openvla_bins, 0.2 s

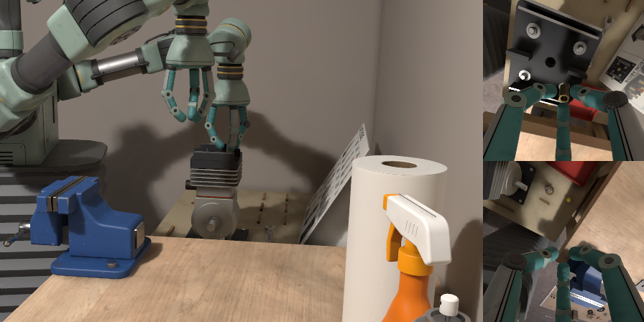R -99 -90 1123, -3 98 21, -10 20 -97, 16, tips 0 -16 147, 14 9 147, -14 8 146. L -29 -40 1353, -2 98 21, 72 -13 68, 21, tips 0 19 146, 16 -9 147, -16 -9 146. Base. Camera 494, 3 -98 -21

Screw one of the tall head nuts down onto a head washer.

128 128 128 128 128 128 29 128 128 128 128 128 128 128 128 128 128 128 128 129 50 110 39 128 128 128 128 128 128 128 128 128 128 128 128
